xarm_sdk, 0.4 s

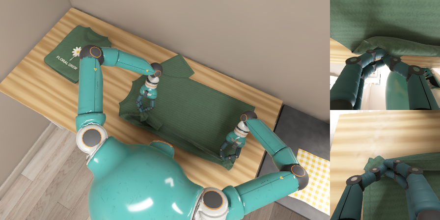R 320 -258 849, -69 -1 -72, 0 100 -1, 0, tips 0 -5 142, 12 5 145, -12 7 145. L 338 222 867, -60 0 -80, 1 -100 -1, 0, tips 0 4 141, 12 -7 145, -12 -6 144. Base. Camera -10 -95 1958, 34 18 -92, 48 -88 0
right.set_servo_cartesian([319.6, -258.2, 848.8, -179.3, -43.9, 179.8])
right.set_gripper_position(0)
right.move_thumb(0.0, -4.6, 142.2)
right.move_index(11.5, 5.3, 144.8)
right.move_middle(-11.5, 7.0, 145.3)
left.set_servo_cartesian([337.8, 222.0, 866.7, -179.6, 36.8, 0.7])
left.set_gripper_position(0)
left.move_thumb(0.0, 4.2, 141.3)
left.move_index(11.5, -7.1, 144.6)
left.move_middle(-11.5, -6.2, 144.5)
base.move(0.0, 0.0, 0.0)

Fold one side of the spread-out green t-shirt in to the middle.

right.set_servo_cartesian([333.4, -258.6, 837.6, -179.2, -47.0, 179.7])
right.move_thumb(0.0, 14.3, 131.0)
right.move_index(11.5, -9.8, 136.4)
right.move_middle(-11.5, -10.9, 136.2)
left.set_servo_cartesian([363.0, 222.3, 843.7, -179.4, 37.4, 0.8])
left.move_thumb(0.0, -12.8, 131.2)
left.move_index(11.5, 8.8, 136.5)
left.move_middle(-11.5, 8.7, 137.2)
base.move(0.1, -0.2, 0.0)
